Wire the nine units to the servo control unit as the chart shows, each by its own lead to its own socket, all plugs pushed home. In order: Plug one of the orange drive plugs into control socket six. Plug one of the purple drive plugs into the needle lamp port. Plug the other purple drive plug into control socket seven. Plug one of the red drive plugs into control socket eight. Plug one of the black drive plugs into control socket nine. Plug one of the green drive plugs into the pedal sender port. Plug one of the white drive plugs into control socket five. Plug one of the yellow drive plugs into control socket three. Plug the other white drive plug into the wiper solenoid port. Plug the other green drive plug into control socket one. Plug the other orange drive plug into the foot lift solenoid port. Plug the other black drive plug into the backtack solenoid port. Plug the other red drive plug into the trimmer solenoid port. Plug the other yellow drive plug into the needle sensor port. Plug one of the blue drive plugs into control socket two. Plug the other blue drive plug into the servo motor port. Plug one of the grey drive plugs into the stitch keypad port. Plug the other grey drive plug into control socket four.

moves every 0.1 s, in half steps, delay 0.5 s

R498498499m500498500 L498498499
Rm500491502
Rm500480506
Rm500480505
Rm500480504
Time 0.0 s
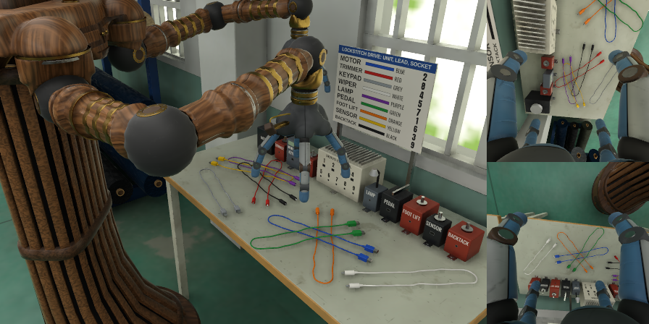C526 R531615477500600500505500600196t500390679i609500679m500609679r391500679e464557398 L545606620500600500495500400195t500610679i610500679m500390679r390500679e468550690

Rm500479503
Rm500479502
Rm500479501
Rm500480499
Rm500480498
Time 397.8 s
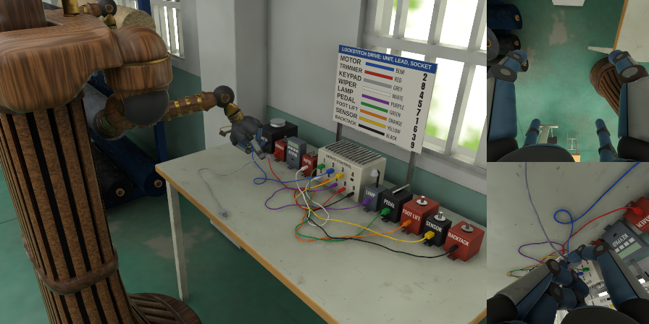C526 R516675622549587503580454539000t500532625i514500667m499471569r486499667e383624584 L353614720500600500599500486195t500610679i610500679m500390679r390500679e270562660

R545546544e554514514
R541536535503496499500e549510512
R534528524e539506509
R525518514
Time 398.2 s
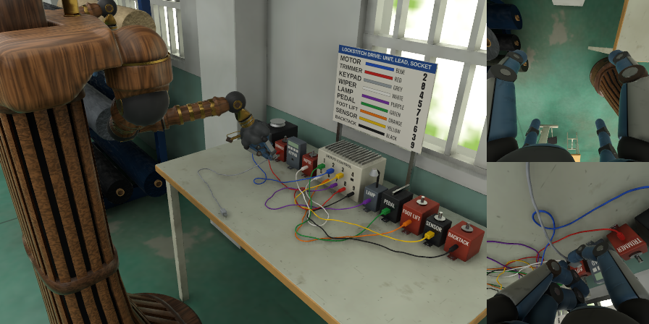C526 R524684634547588511570456556000t500532625i514500667m499471569r486499667e395628588 L353614720500600500599500486195t500610679i610500679m500390679r390500679e270563659

R514510509
hold
hold
hold
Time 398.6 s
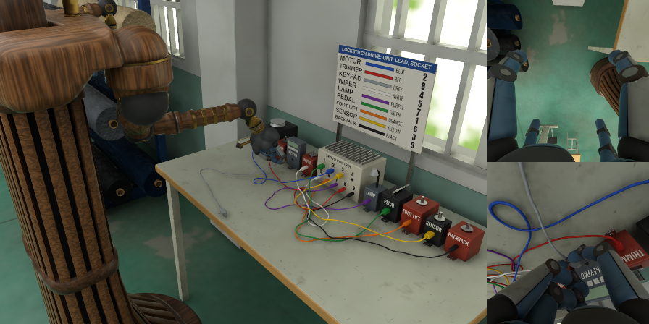C526 R533693643546588512568456559000t500532625i514500667m499471569r486499667e406630591 L353614720500600500599500486195t500610679i610500679m500390679r390500679e270562659

hold
hold
R504498499502500501500
R506498500
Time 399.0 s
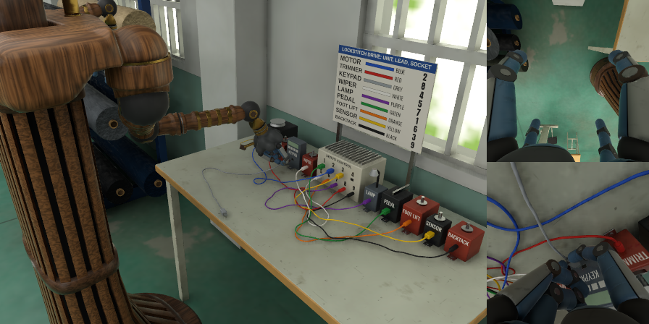C526 R535694644546588513568456559000t500532625i514500667m499471569r486499667e408631591 L353614720500600500599500486195t500610679i610500679m500390679r390500679e270562659

R510498503501498503500
R511500506
R511500506501498503500
R509498505
R510496503
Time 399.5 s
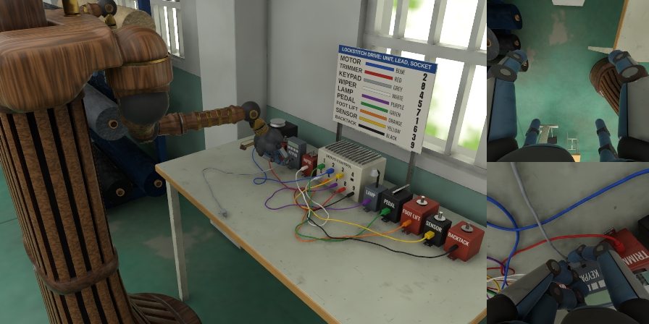C526 R536694644546588513568455558000t500532625i514500667m499471569r486499667e408631592 L353614720500600500599500486195t500610679i610500679m500390679r390500679e270562659

R508498502
R506500502
R506498502
R506498500
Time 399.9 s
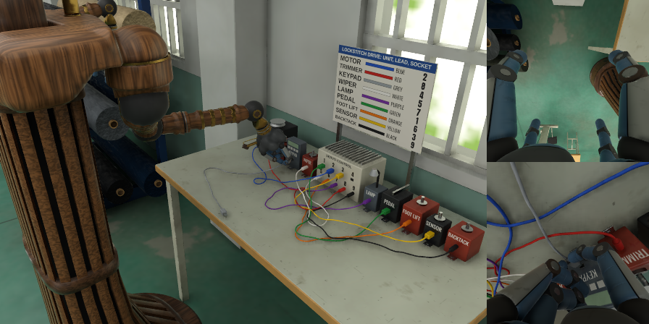C526 R538694646545588514568456559000t500532625i514500667m499471569r486499667e412630593 L353614720500600500599500486195t500610679i610500679m500390679r390500679e270562659

hold
hold
R504498499503500499500
hold
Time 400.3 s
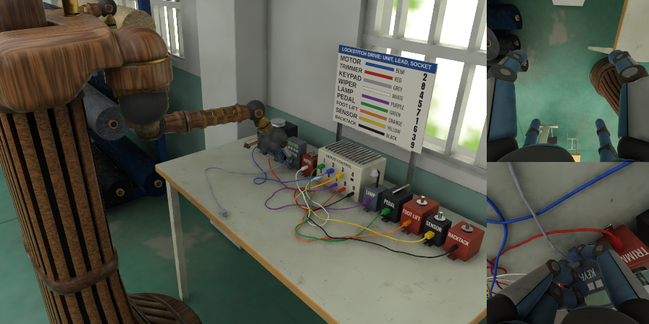C526 R539694647544588514568456559000t500532625i514498667m499471569r486497667e413629593 L353614720500600500599500486195t500610679i610500679m500390679r390500679e270562659

hold
R499500496500500500500
R496500492
R491500489
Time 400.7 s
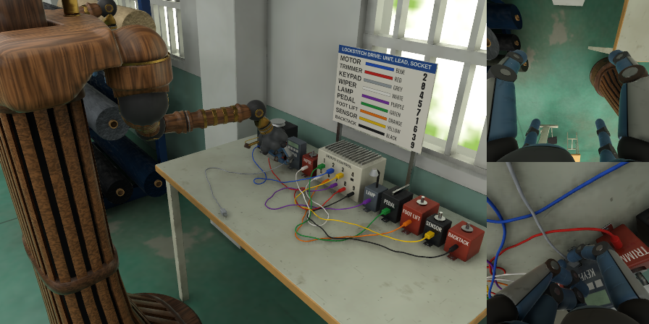C526 R539694647544588515568456559000t500532625i514498667m499471569r486496667e413629593 L353614720500600500599500486195t500610679i610500679m500390679r390500679e270562659

R486500485
R483500486
R487498489
R494498492
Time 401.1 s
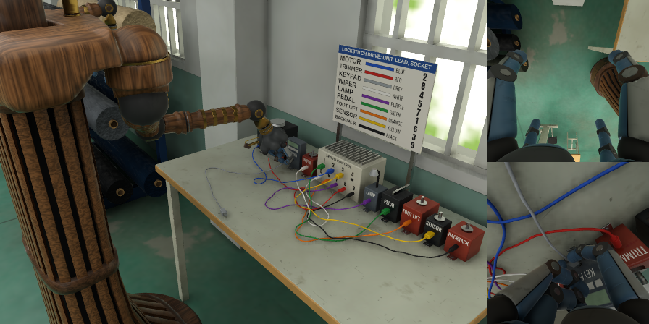C526 R539694647545588515568456559000t500532625i514499667m499471569r486498667e413630593 L353614720500600500599500486195t500610679i610500679m500390679r390500679e270562659

hold
hold
hold
R499498497
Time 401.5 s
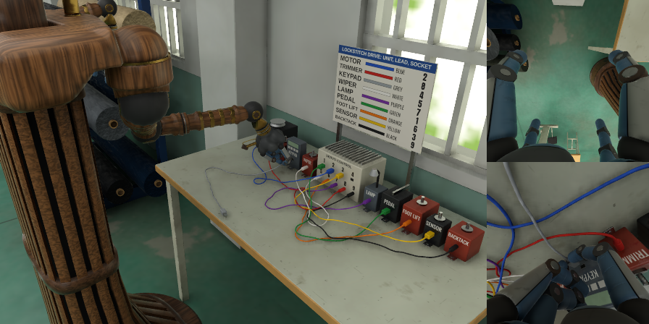C526 R536695645545588515567456559000t500532625i514500667m499471569r486499667e409631592 L353614720500600500599500486195t500610679i610500679m500390679r390500679e270562659

hold
hold
hold
hold
hold
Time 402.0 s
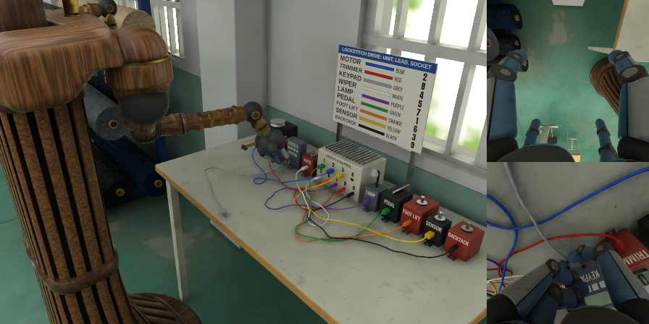C526 R536695644545588515568456559000t500532625i514500667m499471569r486499667e409631592 L353614720500600500599500486195t500610679i610500679m500390679r390500679e270562659

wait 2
R502496501503500499500e499496504
R505496504506498496500e496500499
R506496506509498492500
R509498505509498492500
R509498505506498496500
R510498503
R508498502
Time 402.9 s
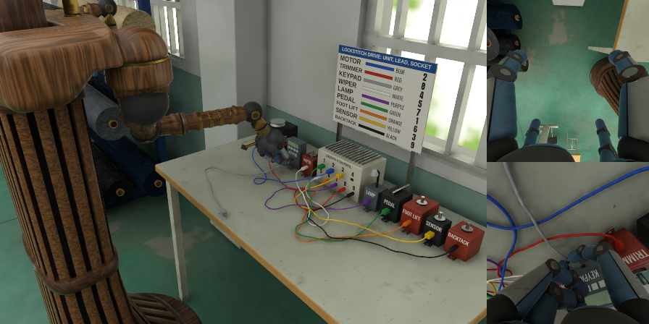C526 R537695645546587517567454558000t500532625i514500667m499471569r486499667e409631592 L353614720500600500599500486195t500610679i610500679m500390679r390500679e270563659

R508498502
hold
hold
hold
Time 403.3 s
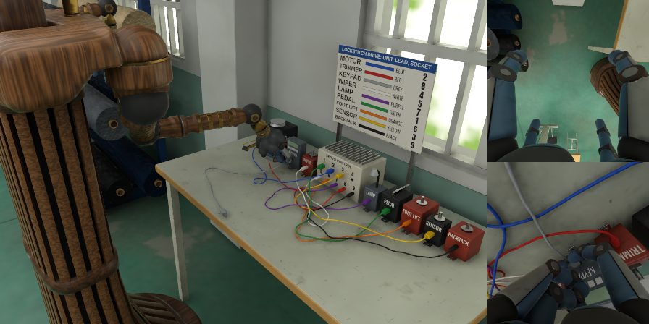C526 R539694647549585521564449557000t500532625i514500667m499471569r486499667e409633590 L353614720500600500599500486195t500610679i610500679m500390679r390500679e270562659

hold
R499498497
R494498494
R489498490
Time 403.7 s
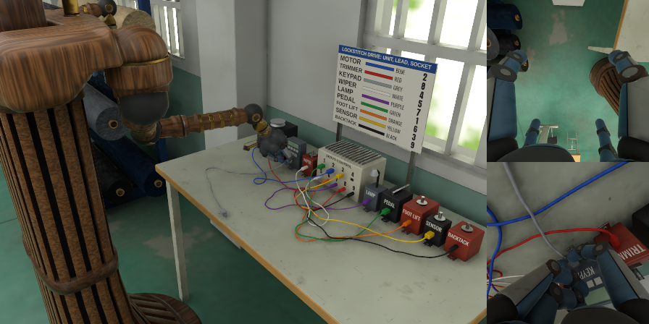C526 R539694647548585521564449557000t500532625i514498667m499471569r486497667e410633591 L353614720500600500599500486195t500610679i610500679m500390679r390500679e270562659

R485498487
R485500487
R489500490
hold
hold
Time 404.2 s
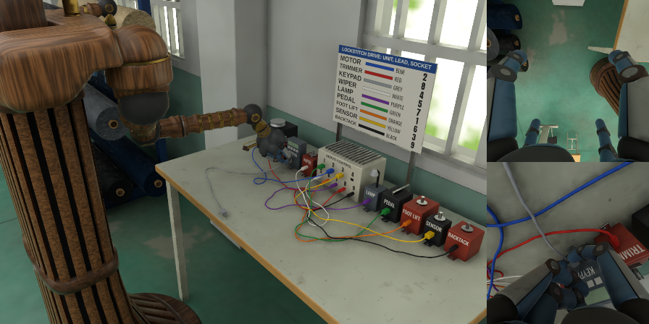C526 R538694646549585521564449557000t500532625i514500667m499471569r486499667e408633590 L353614720500600500599500486195t500610679i610500679m500390679r390500679e270562659

hold
hold
hold
R503498499496504505500
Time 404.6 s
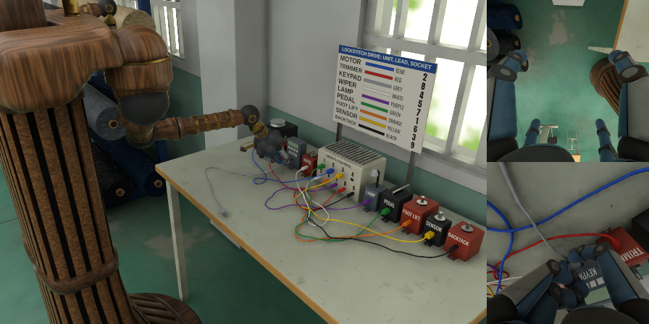C526 R536694645549585521564449557000t500532625i514500667m499471569r486499667e406634589 L353614720500600500599500486195t500610679i610500679m500390679r390500679e270562659

R506500500493510508500
R510500503492514512500e534462532
R511500504491512514500
R511496506495508509500
R508498502
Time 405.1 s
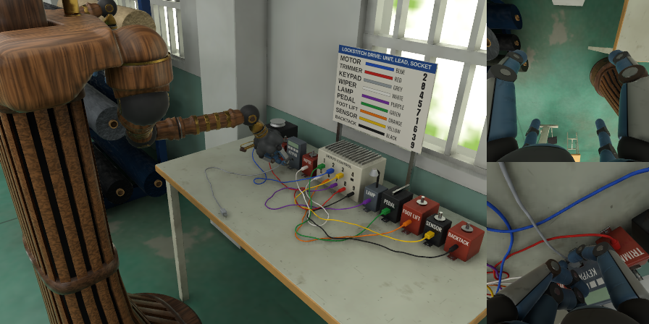C526 R536695645548585520565450557000t500532625i514500667m499471569r486499667e407633590 L353614720500600500599500486195t500610679i610500679m500390679r390500679e270562659

R506496502
R506496502
R504498501
hold
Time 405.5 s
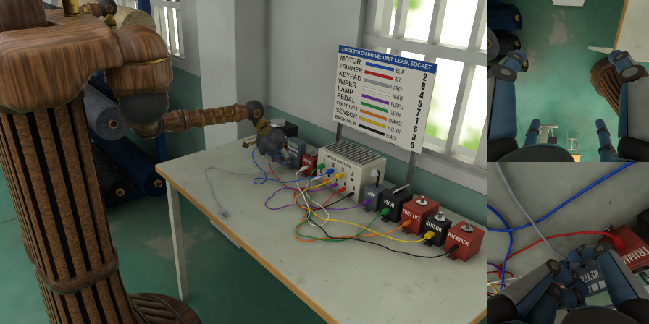C526 R538695646542590511574459554000t500532625i514500667m499471569r486499667e414626595 L353614720500600500599500486195t500610679i610500679m500390679r390500679e270562659

hold
hold
hold
hold
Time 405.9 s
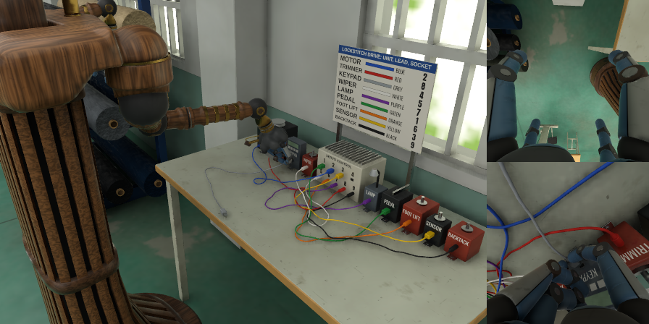C526 R539695647542590511574460553000t500532625i514499667m499471569r486498667e415626596 L353614720500600500599500486195t500610679i610500679m500390679r390500679e270562659

hold
hold
hold
hold
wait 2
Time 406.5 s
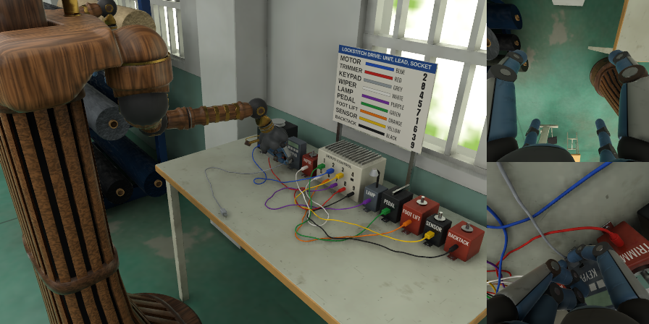C526 R539695647542590511574459553000t500532625i514499667m499471569r486498667e415626596 L353614720500600500599500486195t500610679i610500679m500390679r390500679e270562659

R499498496
R494498492
R489500488
R485498487
